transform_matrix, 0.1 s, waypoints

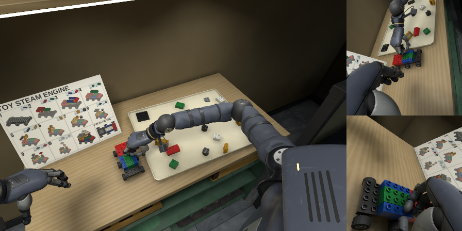R 592 -202 47, 16 11 -98, 80 57 19, 1, tips 18 34 106, 19 58 105, 6 43 74, -10 40 66, -21 39 60. L 613 132 255, 0 0 -100, 8 100 0, 96, tips 15 12 123, 21 -106 124, 4 -106 125, -13 -107 122, -28 -104 102. Base. Camera 216 192 818, 32 -63 -71, -89 -46 2
right matrix: -0.581 0.799 0.155 0.592 0.814 0.571 0.106 -0.202 -0.004 0.188 -0.982 0.047; gripper: 0.001; thumb: 0.018 0.034 0.106; index: 0.019 0.058 0.105; middle: 0.006 0.043 0.074; ring: -0.010 0.040 0.066; little: -0.021 0.039 0.060
left matrix: -0.997 0.081 0.000 0.613 0.081 0.997 -0.004 0.132 -0.001 -0.004 -1.000 0.255; gripper: 0.096; thumb: 0.015 0.012 0.123; index: 0.021 -0.106 0.124; middle: 0.004 -0.106 0.125; ring: -0.013 -0.107 0.122; little: -0.028 -0.104 0.102
base: 0.000 0.000 0.000

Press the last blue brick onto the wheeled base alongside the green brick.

right matrix: -0.581 0.802 0.141 0.592 0.814 0.572 0.097 -0.204 -0.003 0.172 -0.985 0.034; gripper: 0.002; index: 0.018 0.061 0.111; little: -0.021 0.040 0.058
left matrix: -0.997 0.081 -0.004 0.614 0.081 0.997 -0.002 0.131 0.004 -0.002 -1.000 0.254
